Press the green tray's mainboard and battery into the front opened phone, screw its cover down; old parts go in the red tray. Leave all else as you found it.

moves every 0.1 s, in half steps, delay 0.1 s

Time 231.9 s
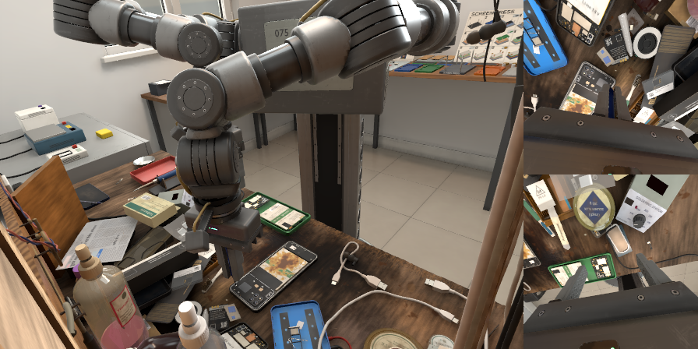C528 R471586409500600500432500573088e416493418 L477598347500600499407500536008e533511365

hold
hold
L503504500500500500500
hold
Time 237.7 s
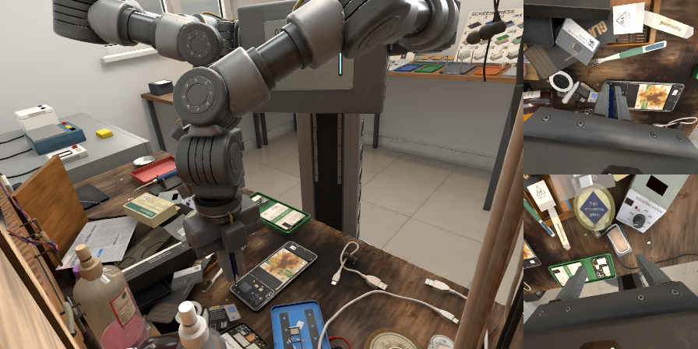C528 R471586409500600500432500573088e416492418 L477598347499600500582501557008e533503367

L500504500500472500500
L500504500500442500500
L500504500500410500500
L500504500501392501500
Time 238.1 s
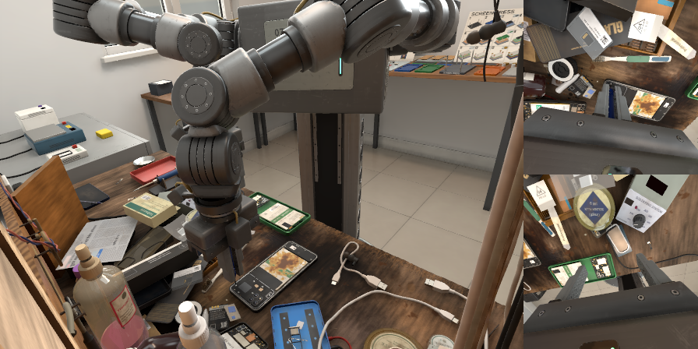C528 R471586409500600500432500573088e416492418 L477598347500600499561501579008e533505366

L500504500501388501500
L500504500500388500500
L500504500500388500500e501522496
L500504500500388500500e501506499
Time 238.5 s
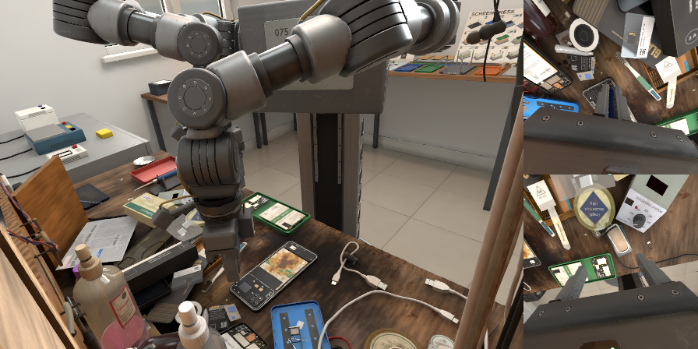C528 R471586409500600500432500573088e416492418 L477598347500600499488501599008e534510365

L500504500500388500500e500500500
L500504500500386500500e499504501
L500504500501388499500e496504502
L500504500500388500500e497504500
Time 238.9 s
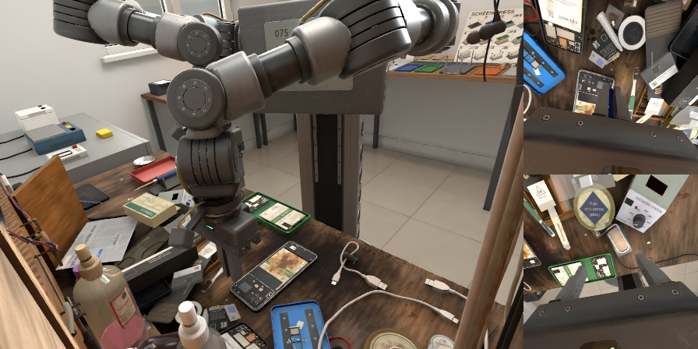C528 R471586409500600500432500573088e416492418 L477598347500600499421500561008e534511365

L500504500500396500500e499500501
L503504500500432500500
hold
hold
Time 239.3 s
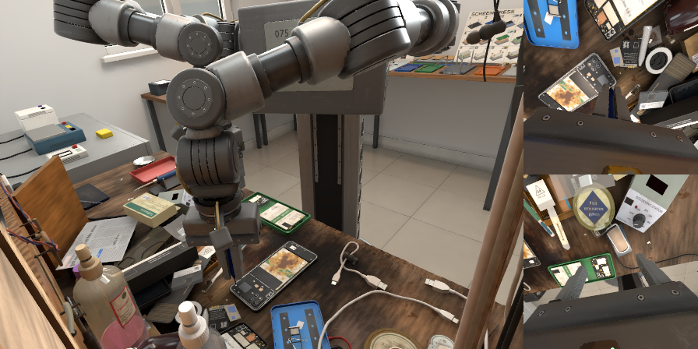C528 R471586409500600500432500573088e416493418 L477598347500600499400500506008e533511365

hold
L500504500500454500500e499502501
L500504500500406500500e494502503
L500504500501382499500e494502503
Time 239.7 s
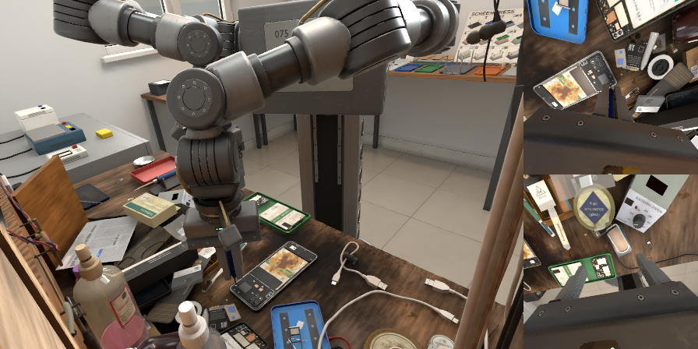C528 R471586409500600500432500573088e416492419 L477598347500600499401500484008e533511365

L501506499501382499500e497504500
L501504499500382500500e501506499
L501504499500382500500e501502499
L501504499500380500500e500500500
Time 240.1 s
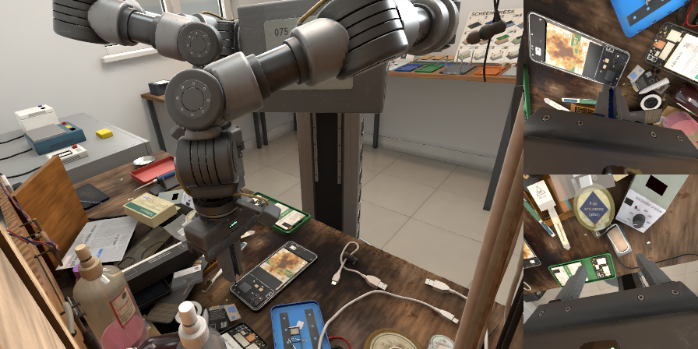C528 R471586409500600500432500573088e416492418 L477598347500600500445500416008e533511365

L501504499500382500500e500502500
L501504499501382499500e499500501
L503504500501380499500e500502500
L503504500500382500500e501504501
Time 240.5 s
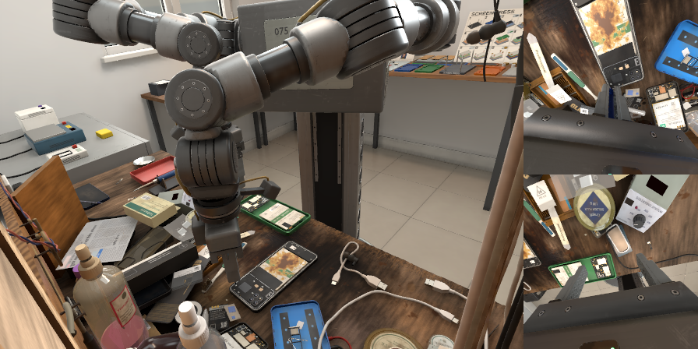C528 R471586409500600500432500573088e416492418 L477598347500600501526501404008e533511365

L501504499500390500500
L501504499500428500500
hold
hold
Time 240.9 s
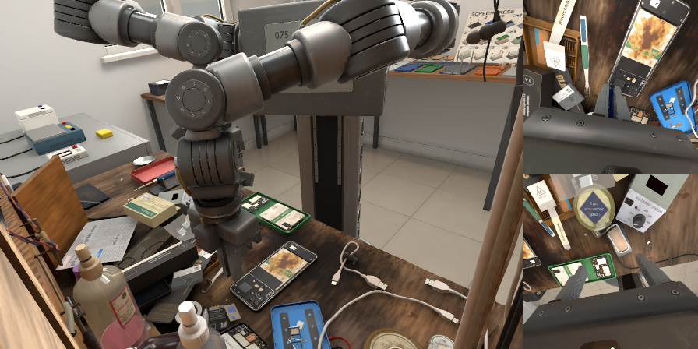C528 R471586409500600500432500573088e416492419 L477598347500600500579500438008e533513365

hold
L500500500
L500496500500508500500e500484503
L500496500500548500500e499474504
L501496501500590500500
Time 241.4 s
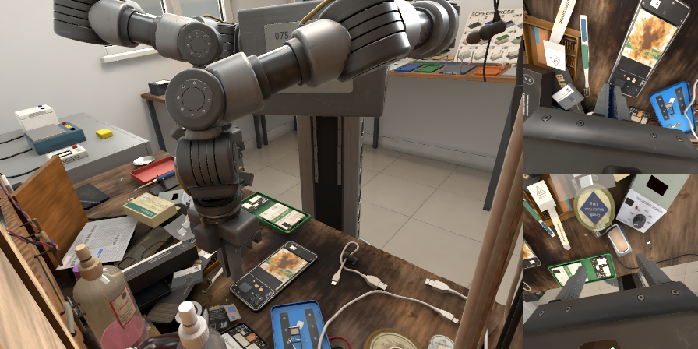C528 R471586409500600500432500573088e416493419 L477598347500600500576500435008e533512365

L501496501500614500500
L501500501500618500500
L499500499500618500500
L500500500500618500500e495488506
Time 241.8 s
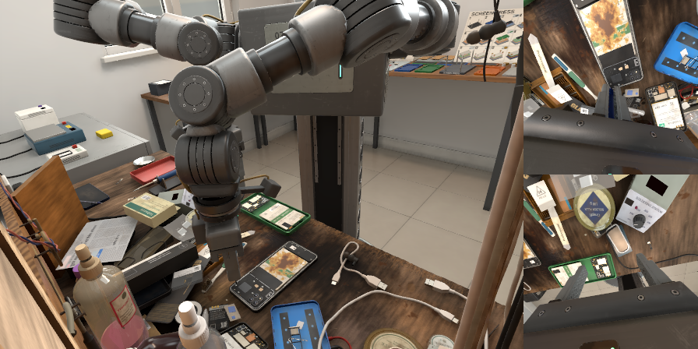C528 R471586409500600500432500573088e416492419 L478598347500600500496500400008e533505367

L500498500500618500500e497494503
L500500500500618500500e499498501
L500500500500620500500e499500501
L500500500500618500500e500500500
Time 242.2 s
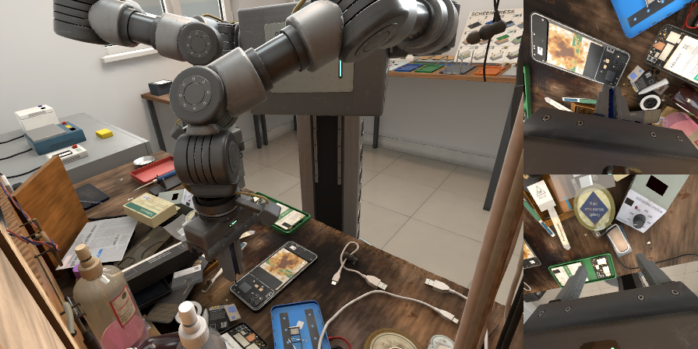C528 R471586409500600500432500573088e416492419 L477598347501600500430501429008e532504367

L500500500500618500500e506498497
L500500500500618500500e506498497
L500500500500620500500e501502499
L500500500500618500500e501500499
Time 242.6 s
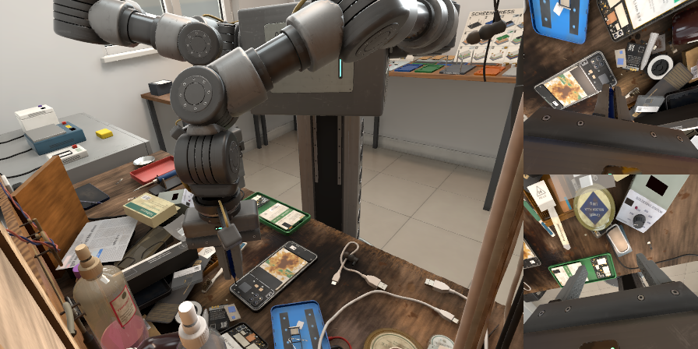C528 R471586409500600500432500573088e416492419 L477598347500600500400500505008e532504367

L500500500500618500500e506498497
L500498500500620500500e506498497
L500498500500618500500e500498500
L500500500500620500500e500498500
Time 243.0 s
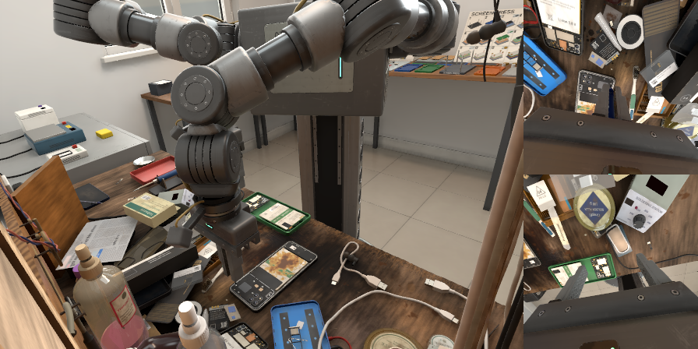C528 R471586409500600500432500573088e416492419 L477598347500600499438500578008e533504367

L500500500500618500500e501500499
L501500501500618500500e503502497
L501500501500616500500e500498500
L500500500500620500500e499498501
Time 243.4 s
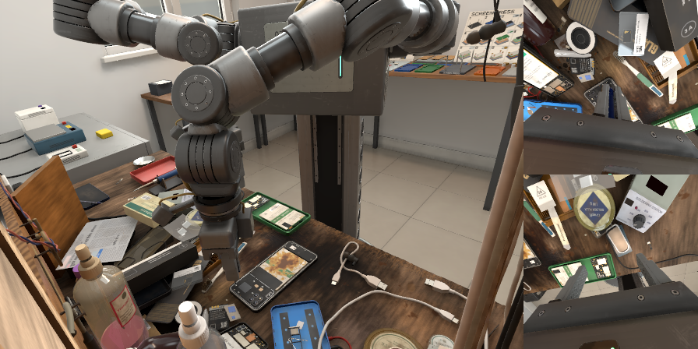C528 R471586409500600500432500573088e416492419 L477598347500600500517500599008e533504367

L500498500500618500500e499498501
L500500500500610500500e500500500
L500504500500572500500
L500506500
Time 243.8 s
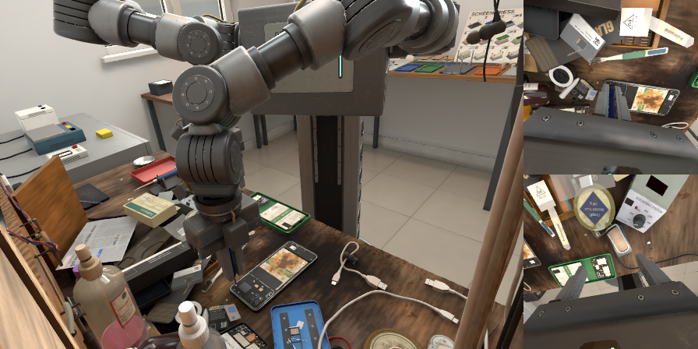C528 R471586409500600500432500573088e416492419 L477598347499600500582501557008e533504367

hold
hold
L500504500500492500500
L500504500500484500500
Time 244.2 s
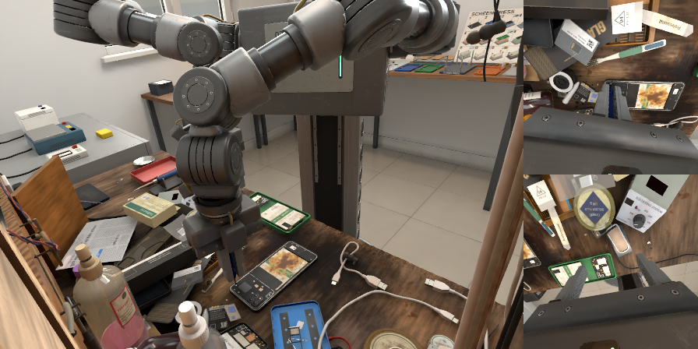C528 R471586409500600500432500573088e416492419 L477598347499600500585501553008e533504367

L500504500500478500500
L500504500500470500500
L500504500501436501500
L500504500501398501500
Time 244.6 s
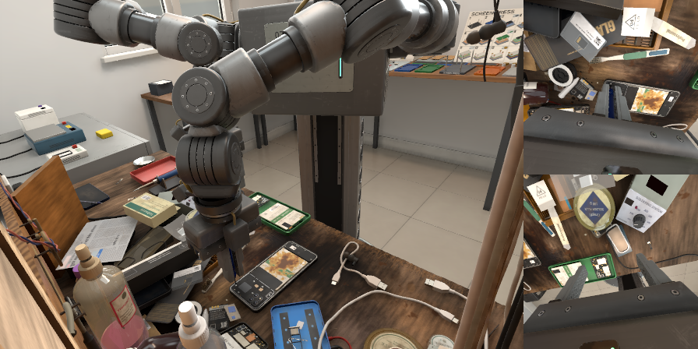C528 R471586409500600500432500573088e416492419 L477598347500600500573501568008e533505367

L500504500500376500500
L500504500500374500500
L500504500500374500500e501522496
L500504500500374500500e501508499
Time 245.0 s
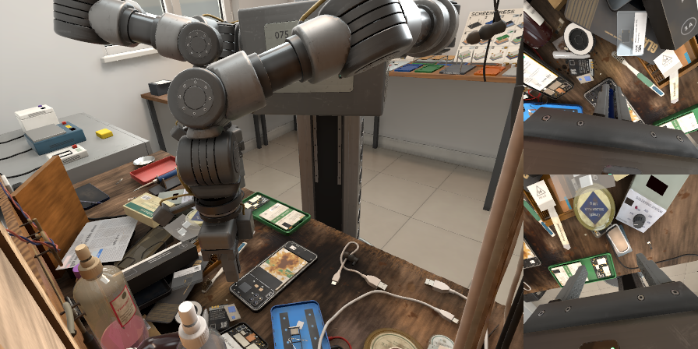C528 R471586409500600500432500573088e416492419 L477598347499600499498501600008e534510365

L500504500500374500500e500502500
L500504500500374500500e500502500
L500504500500374500500e496506502
L500504500500372500500e494504503
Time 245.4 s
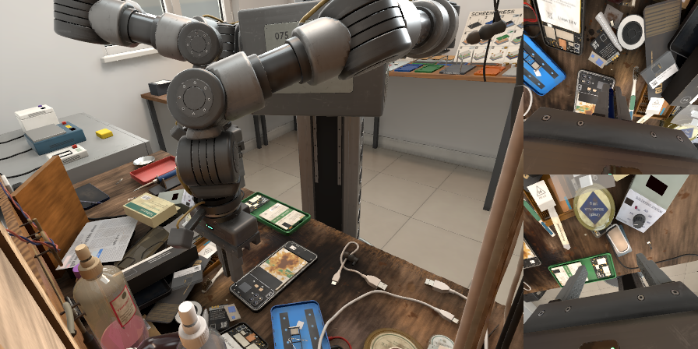C528 R471586409500600500432500573088e416492419 L477598347500600499421500561008e534511365

L500504500500372500500e500498500
L503504500500374500500e499502501
L501504499500374500500e500502500
L501504499503374500500e499502501
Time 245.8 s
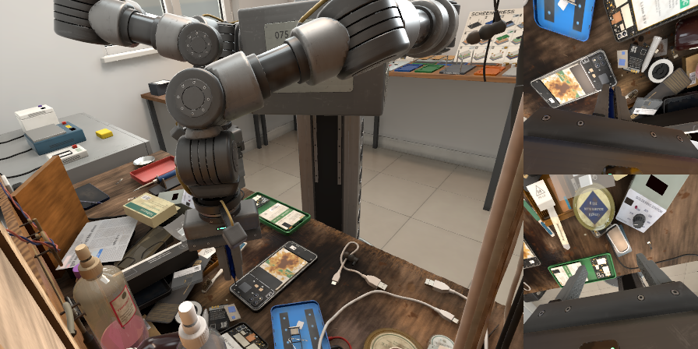C528 R471586409500600500432500573088e416492419 L477598347500600499406500466008e533511365

L501504499500372500500e500502500
L501504501500374500500e501504499
L501504501500376500500e501502499
L503504500501374499500e500502500
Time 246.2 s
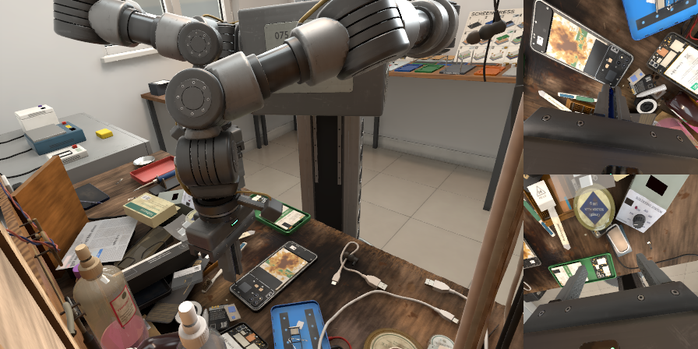C528 R471586409500600500432500573088e416492419 L477598347500600500457500410008e533511365

L503504500501372499500e500500500
L501504501501374499500e501502499
L501506501500374500500e503502497
L501504499500382500500
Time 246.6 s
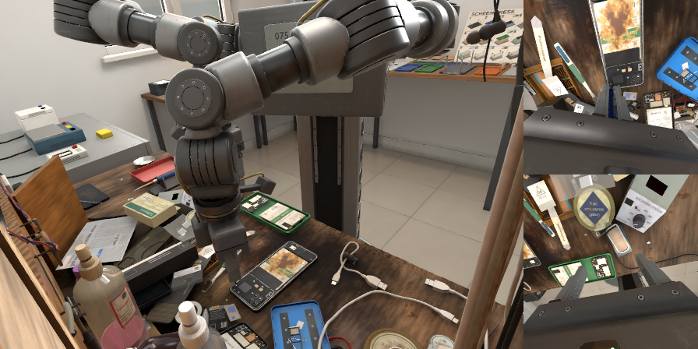C528 R471586409500600500432500573088e416492419 L477598347500600500544500410008e533511365

L501504499500422500500e503506497
hold
hold
hold
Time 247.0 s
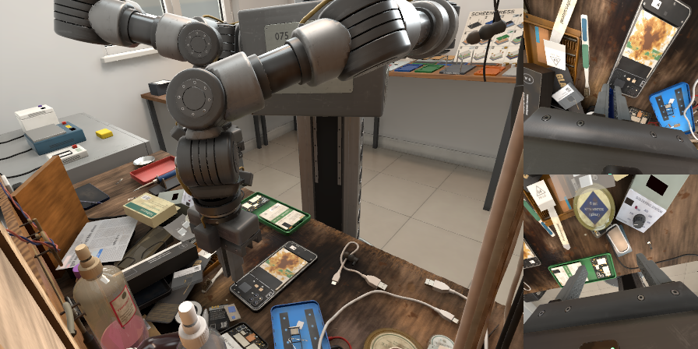C528 R471586409500600500432500573088e416493419 L477598347500600500579500438008e534511365

L500500500
L500496500501508499500
L500496500500546500500
L500496500500590500500
L501498501500614500500
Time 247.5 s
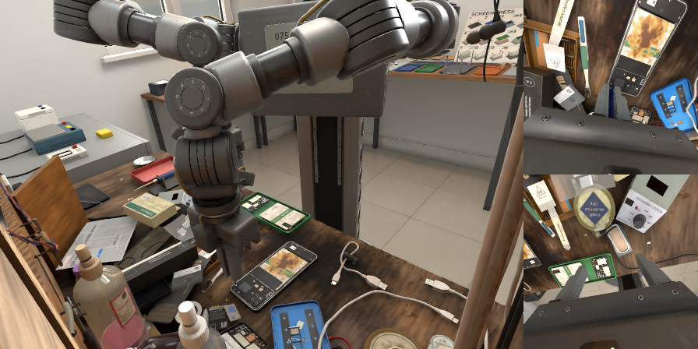C528 R471586409500600500432500573088e416493419 L477598347500600500570500429008e533511366

L500498500500616500500
L500500500500618500500
L500500500500618500500
L501500501500618500500e497490503
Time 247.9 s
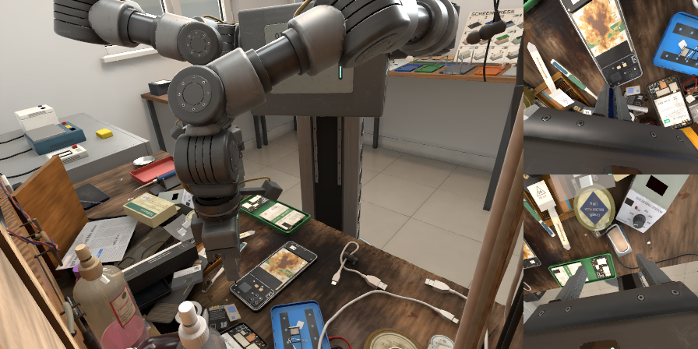C528 R471586409500600500432500573088e416492419 L477598347501600500485500401008e532505367

L500498500500618500500e501500499
L501500499500618500500e503502497
L500502500500618500500e501502499
L500500500500618500500e501500499
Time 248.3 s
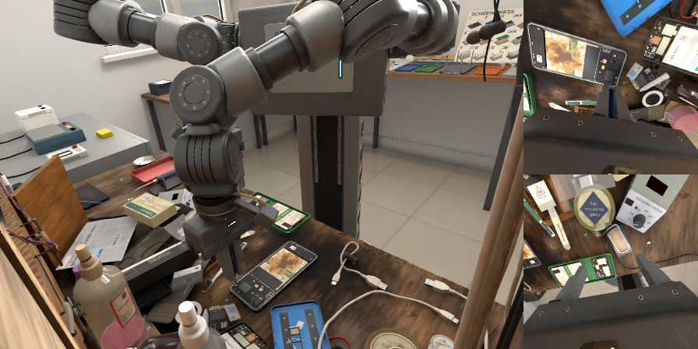C528 R471586409500600500432500573088e416492419 L477598347501600500423500437008e532505367

L500500500500618500500e500500500
L500498500500618500500e501502499
L500500500500618500500
L500500500500618500500e503494500
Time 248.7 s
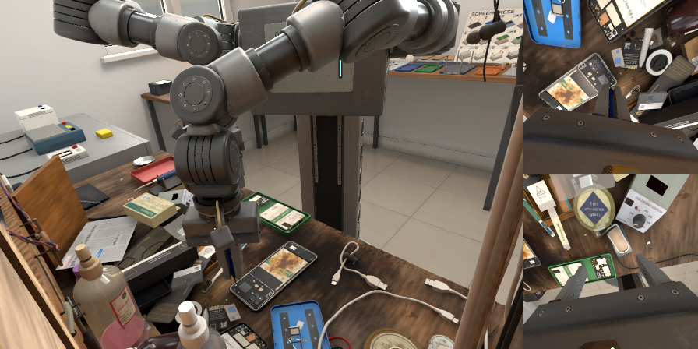C528 R471586409500600500432500573088e416492419 L477598347500600500403500526008e532504367

L500498500500618500500e506498497
L501500501500618500500e504504496
L500500500500618500500e501500499
L499500501500618500500e500500500
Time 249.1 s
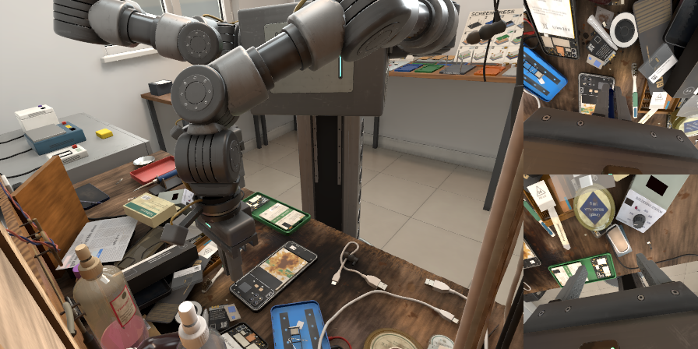C528 R471586409500600500432500573088e416492419 L478598347500600499446501584008e533504367

L500498500500618500500e500498500
L500500500500618500500e501500499
L500500500500618500500e500500500
L500500500500618500500e500502500
